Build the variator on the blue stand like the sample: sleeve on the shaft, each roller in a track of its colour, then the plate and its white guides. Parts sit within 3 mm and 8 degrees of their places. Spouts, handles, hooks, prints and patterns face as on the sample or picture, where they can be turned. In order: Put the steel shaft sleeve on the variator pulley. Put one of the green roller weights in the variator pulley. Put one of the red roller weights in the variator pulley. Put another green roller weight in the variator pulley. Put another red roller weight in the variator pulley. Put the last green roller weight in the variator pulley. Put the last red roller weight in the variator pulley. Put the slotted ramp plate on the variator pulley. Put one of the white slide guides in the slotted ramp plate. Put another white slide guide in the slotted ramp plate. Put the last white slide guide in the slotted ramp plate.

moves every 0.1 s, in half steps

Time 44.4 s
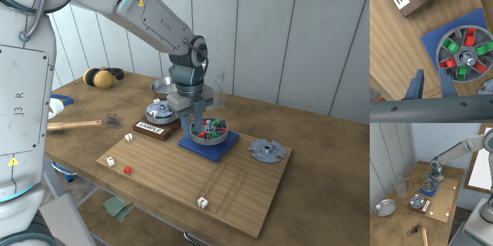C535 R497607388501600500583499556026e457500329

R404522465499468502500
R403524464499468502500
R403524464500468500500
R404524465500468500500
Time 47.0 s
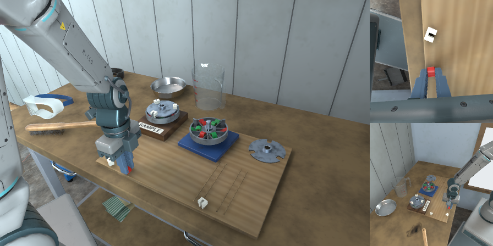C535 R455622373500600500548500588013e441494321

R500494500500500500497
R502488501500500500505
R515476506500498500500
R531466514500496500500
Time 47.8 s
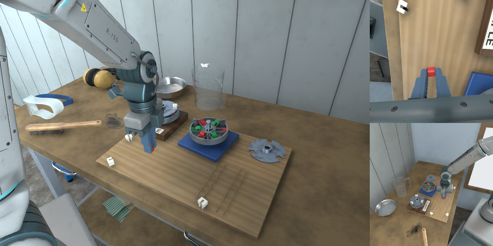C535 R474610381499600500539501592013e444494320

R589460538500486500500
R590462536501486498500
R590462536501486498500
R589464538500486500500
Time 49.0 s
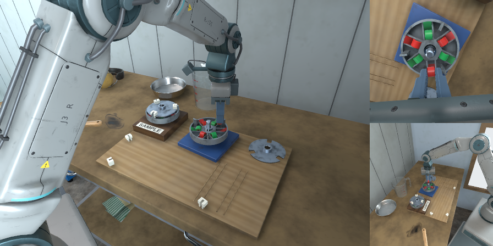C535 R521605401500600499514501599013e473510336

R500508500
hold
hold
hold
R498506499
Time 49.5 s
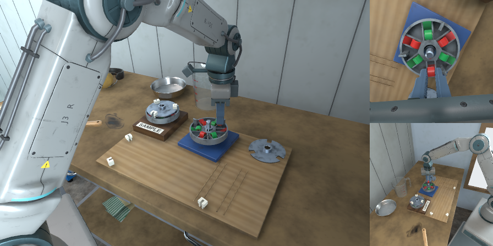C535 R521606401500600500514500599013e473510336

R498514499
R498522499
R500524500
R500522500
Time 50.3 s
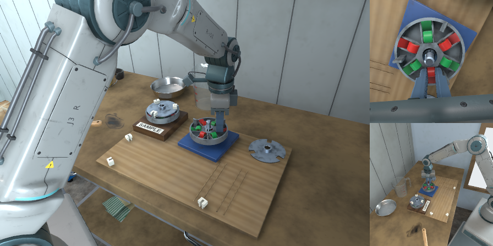C535 R520613401500600500514500599013e475512338

hold
hold
R500500500500500500510
R500500500500500500503
R500498500
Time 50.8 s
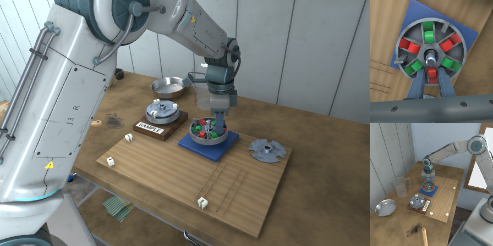C535 R520613400500600500514500599020e475512338

R501492503
R500480500
R501468498
R508466498500502500500
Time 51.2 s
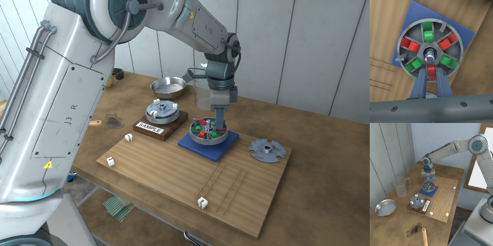C535 R520609401500600500514500599016e474511337

R520476493500504500500
R540492484500510500522
R562506476500516500500
R577522471500520500500
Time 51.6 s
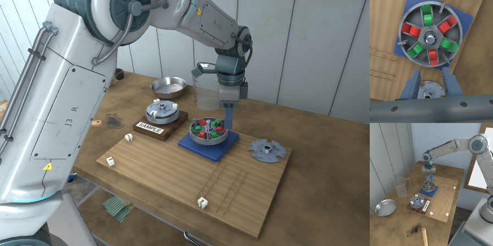C535 R528606397500600500521500598038e477512336

R582536467500520500500
R582544467500520500500
R581546468500520500500
R569540473500518500500
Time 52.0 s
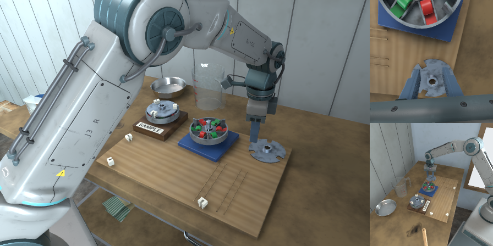C535 R546615390500600499536501593038e487520336

R549528480500512500500
R528514488501506498500
hold
hold
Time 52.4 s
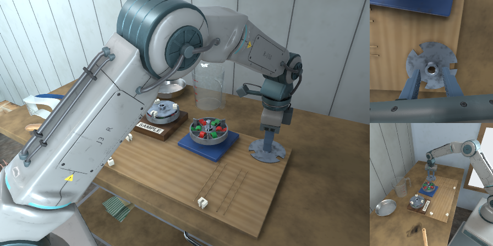C535 R553619387500600500541500591038e491524336

R500498500500500500500
R500500500
R500506500
R499514502
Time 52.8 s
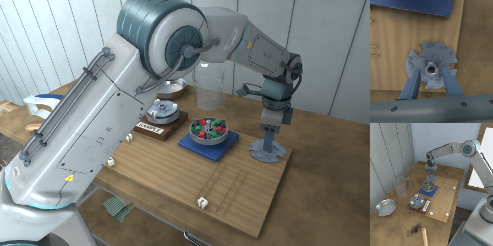C535 R553620387500600500541500591038e492524336

R499520502
R499522502
R500516500
R500508500
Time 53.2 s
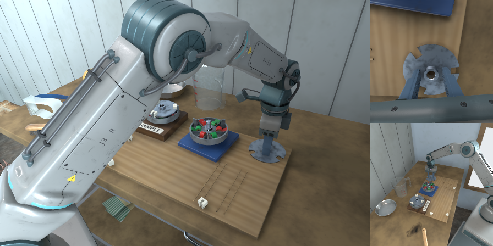C535 R553624388500600500541500591038e493526337

R500502500500500500481
hold
R500500500
hold
R500496500500500500492
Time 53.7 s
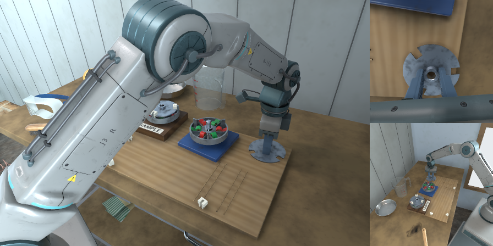C535 R553624388500600500541500591025e493526337

R500488500
R493472500500504500500e484486504
R481452505500512500500
R460440514500522500500
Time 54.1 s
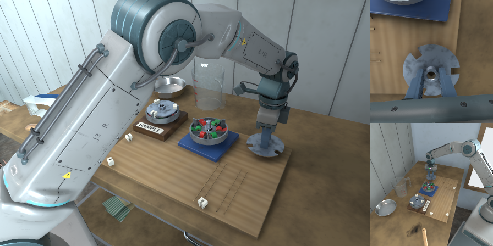C535 R550617389500600500547500588025e489523338

R439436522500532500500
R425438526500538500500
R419440527500542500500
R420450525500542500500
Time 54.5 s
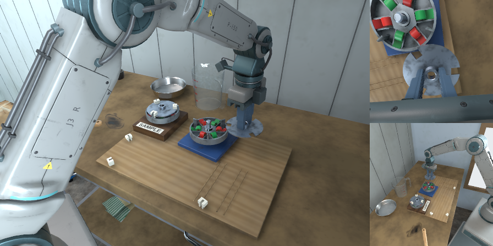C535 R534604394500600500570500571025e477513338

R421466528499542502500
R421484528499542502500
R421498528500542500500
R431502523500536500500
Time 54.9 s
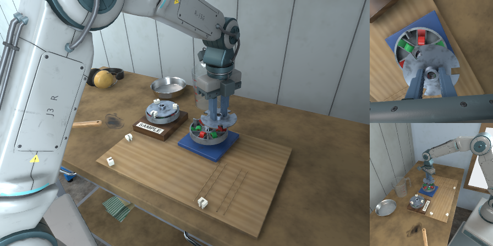C535 R517601400500600500589500546025e466507339

R452502516500526500500
R474502508500514500500
R491500504499506502500
hold
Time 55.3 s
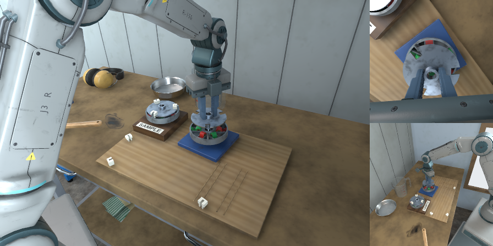C535 R512602402500600499593500538025e463506340

hold
hold
R498502499
R498508499501498498500
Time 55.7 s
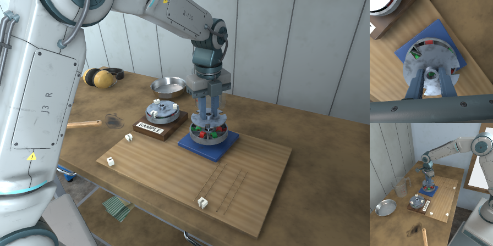C535 R512602402500600499593500538025e463506340

R500512500
R500514500
R501518498
R501520498
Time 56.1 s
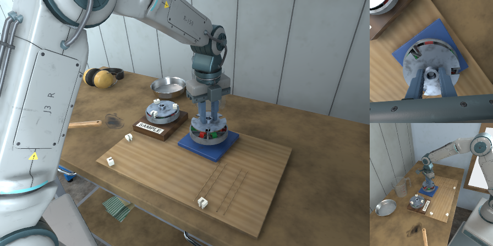C535 R512606402500600500592500538025e463507340

R500518500
R500518500
R500514500
R500508500
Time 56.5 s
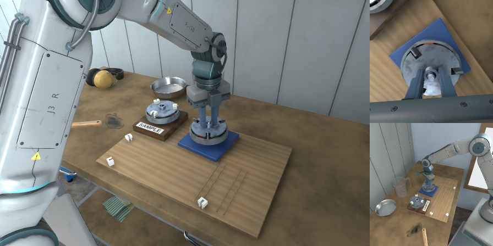C535 R512610402500600500592500538025e464508342

R500502500
hold
hold
R500500500500500500510
R500500500500500500507
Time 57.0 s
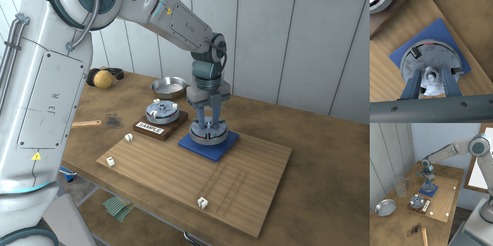C535 R512610402500600500592500538035e465508342

hold
hold
R500492500
R500478500
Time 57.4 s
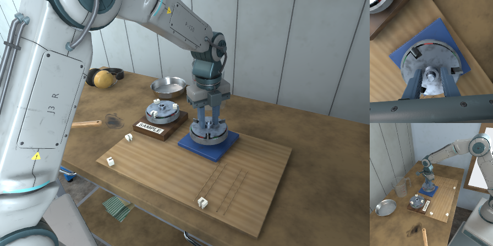C535 R512609402500600500592500538032e464508342

R495468501
R484464500500498500500
R466474503500496500500
R444492505500494500500
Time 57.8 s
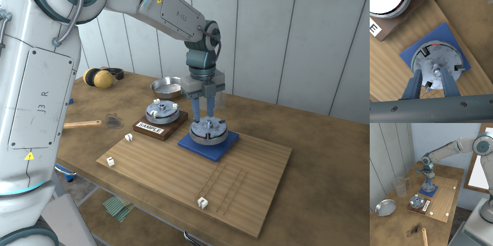C535 R507603403500600500592500540032e461505339

R426508508500492500500
R412516509500490500500
R404520509500490500500
R402524510500488500500
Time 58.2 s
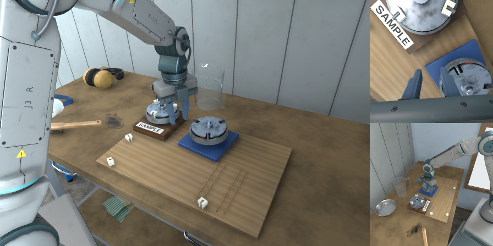C535 R488606405501600500588499547032e454502338

R402528510499488502500
R403528511499490502500
R404528509500490500500
R403528508500488500500
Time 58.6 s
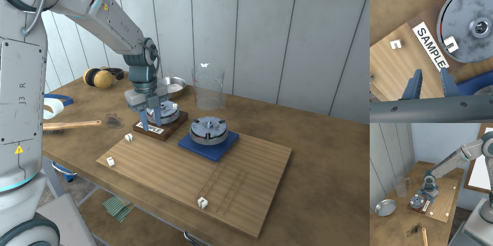C535 R467613407501600500584500554032e448501339

R407526509500490500500
R419522508502492501500
R436518507501492503500
R459512504499494502500
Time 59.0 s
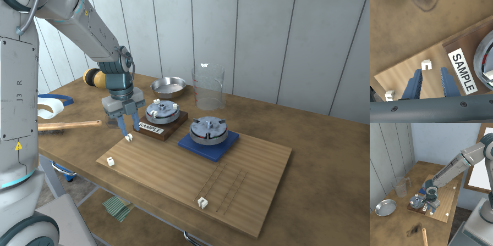C535 R451617409500600500581500559032e443501342

R477506503
hold
hold
hold
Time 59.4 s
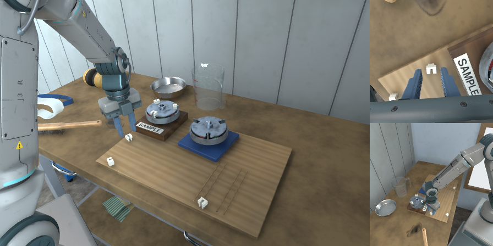C535 R449618409500600500580500560032e442502342

R500508500
R500516500
R500520500500498500500
R501520498
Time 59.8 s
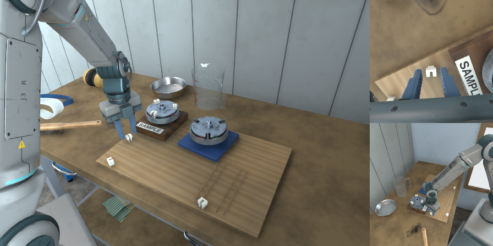C535 R449621409500600500580500560032e443503344

R501512498
R502506501
hold
R500500500500500500468
hold
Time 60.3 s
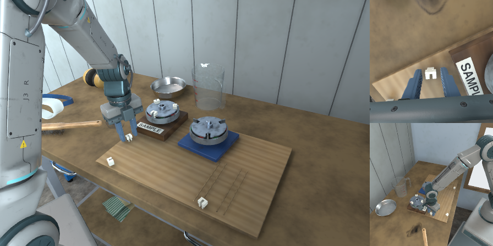C535 R449622409500600500580500560032e443503345

hold
hold
hold
hold
hold
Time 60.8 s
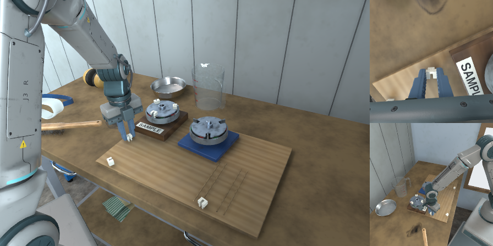C535 R449622409500600500580500560017e443503345

hold
R500496500
R500492500
R508486498500504500500
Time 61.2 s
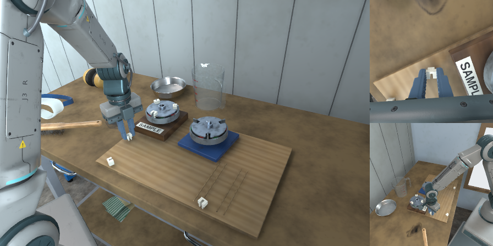C535 R449621409500600500580500560017e443503345

R525476493500510500500
R550470485500518500500
R578468478500528500500
R594470474500534500500
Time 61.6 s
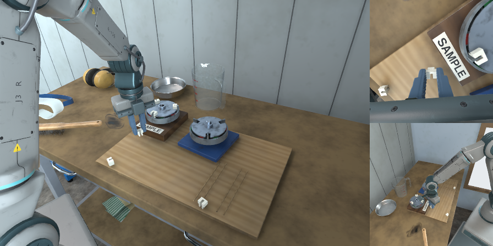C535 R462615406500600500589500546017e445501340

R598470471500536500500
R599468472500536500500
R599468472500536500500
R599470472498536499500
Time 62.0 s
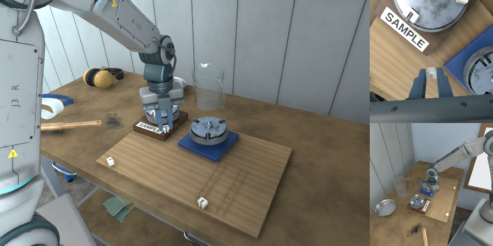C535 R484608399500600500598500521017e449500335

R599470472498536499500
R599474472500536500500
R599482472500536500500
R586490476501530498500
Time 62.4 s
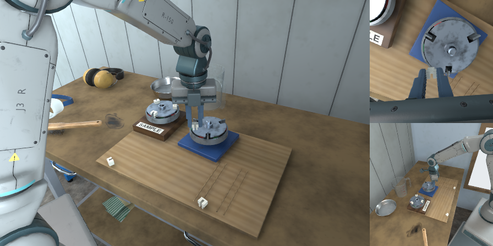C535 R505603393500600500600500494017e455501334

R561496482501522498500
R534500490500512500500
R514500496
hold
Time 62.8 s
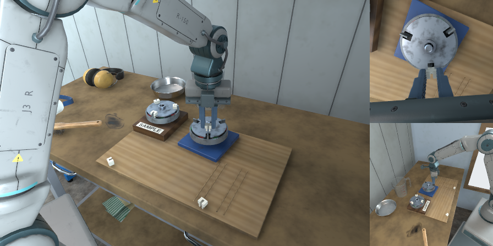C535 R511603391500600500599500487017e458502335

hold
hold
R500506500500502500500
R499510502
R499514502e496504511
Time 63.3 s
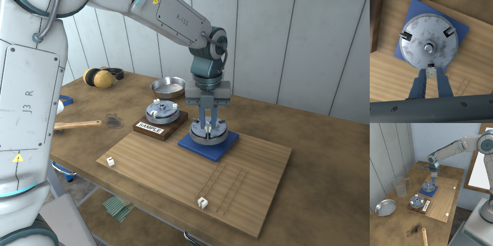C535 R511604391500600500599500486017e459503335

R500516500e497504510
R500516500e501502505
R501514498
R500514500
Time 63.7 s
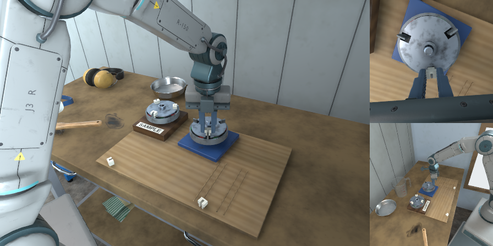C535 R511607391500600500599500486017e459503337

R500512500
hold
R500506500
hold
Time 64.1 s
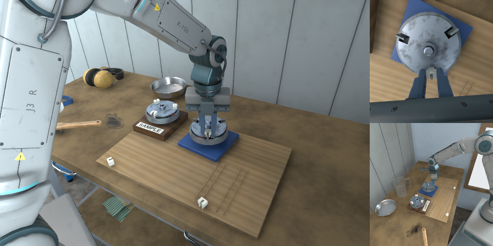C535 R511608391500600500599500486017e459504337

hold
R500514500
R500522500
R500528500
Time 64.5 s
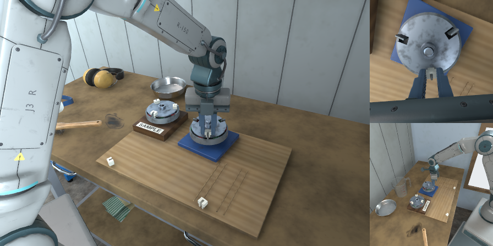C535 R511609392500600501599500486017e459504337

R500534500
R500534500497500501500
R498530499
hold
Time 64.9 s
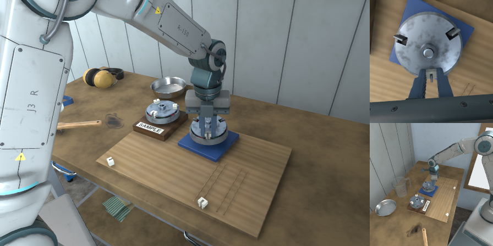C535 R511610392501600501599500486017e460504338

hold
R498518499495500501500
R498508499493500500500
R498500499490500501500
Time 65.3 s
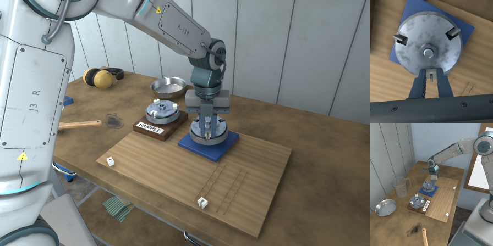C535 R511610392500600498599499486017e459504338

R500496500489500503500
R500494500493500500500
hold
hold
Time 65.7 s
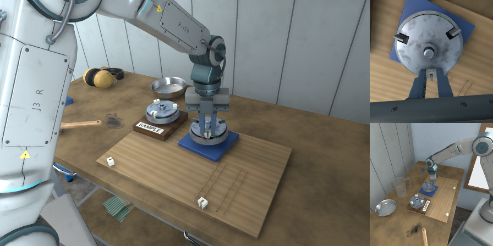C535 R511609392500600494599499486017e460505340

hold
R501500498500500500510
R501500498500500500507
hold
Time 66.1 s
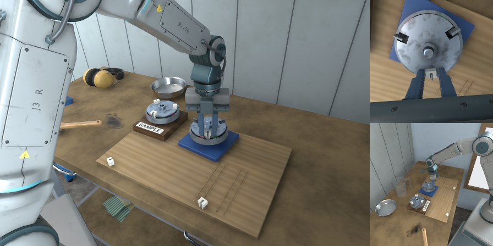C535 R511609391500600494599499486024e460505340

hold
hold
R499490502
R497480501
R488476500500504500500
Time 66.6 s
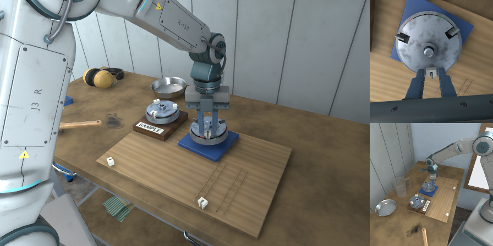C535 R511607392500600494599499486024e459505339

R474480497501510498500
R451490492501516498500
R427500490501524498507
R408510488503532499500
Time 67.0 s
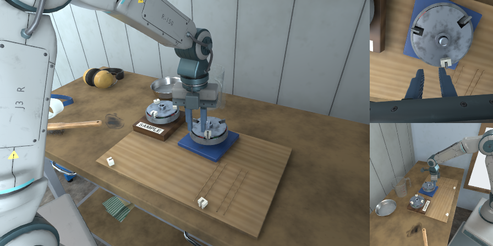C535 R501605390500600494597498474031e452501335

R397518486503534499500
R393522484503536499500
R393524484503536499500
R392524483502538501500
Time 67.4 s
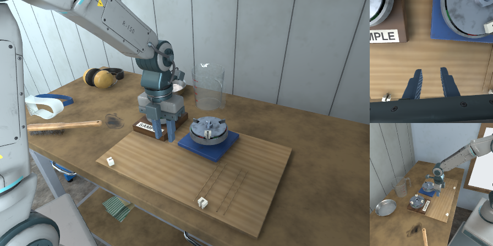C535 R478609387500600497586498449031e443497329

R391524485502538501500
R392524486503536499500
R395524485503536499500
R404520486503534499500
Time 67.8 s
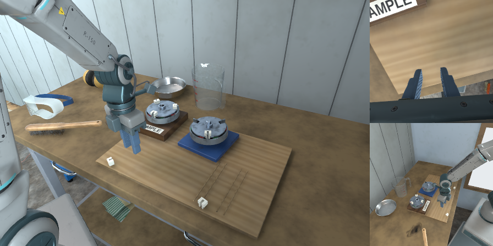C535 R455615384500600499569499428031e435494325

R419518488502528501500
R442512492502520501500
R465508496502512501500
R485504498
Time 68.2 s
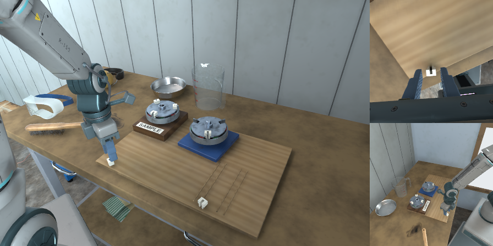C535 R442617383501600500557500418031e432494323

hold
hold
R500508500500502500500
R498516499500504500500
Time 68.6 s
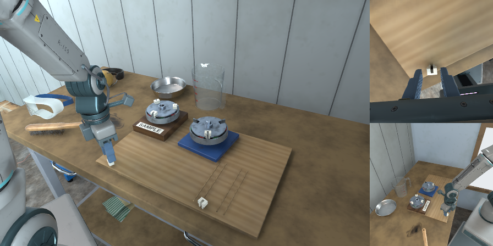C535 R441619382500600500556500417031e432494324

R501520498
R501518498
R500512500
hold
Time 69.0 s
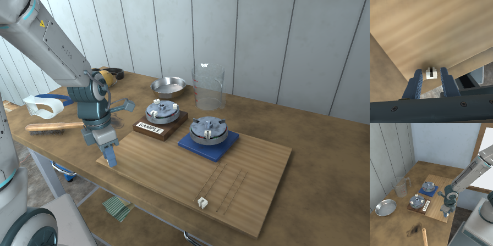C535 R441622382500600500555500417031e432495327

hold
R500500500500500500469
hold
hold
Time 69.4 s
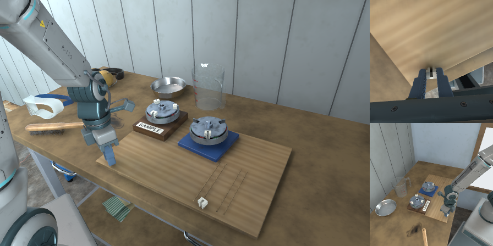C535 R441622382500600500555500417017e432495327

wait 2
R501496498
R504490500
R516482505
R533476510500502500500
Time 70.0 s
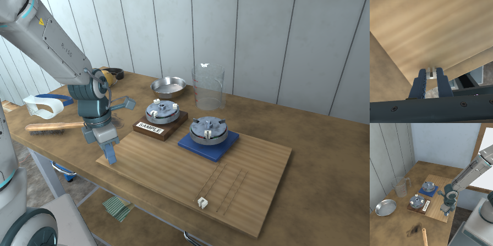C535 R442620383500600500555500417017e432495326

R562472517500504500500
R585470524500506500500
R597470528500508500500
R599472529500508500500
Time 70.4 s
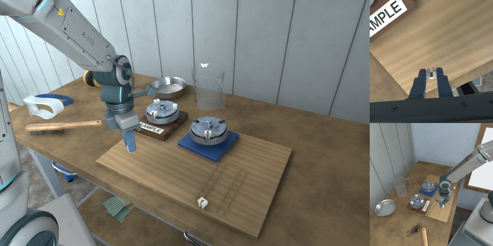C535 R459614387500600500552500414017e436495327

R599472529500506500500
R599470529500506500500
R597470528498508499500
R597472528499508497500
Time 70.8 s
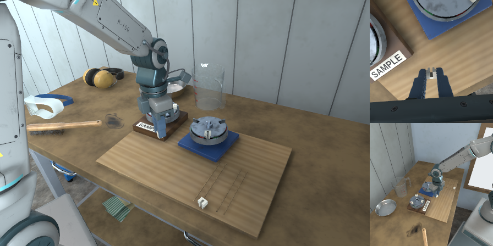C535 R480607394500600500547500412017e443498332

R597472528501506498500
R597470528500506500500
R597470528500508500500
R597476528501508498500
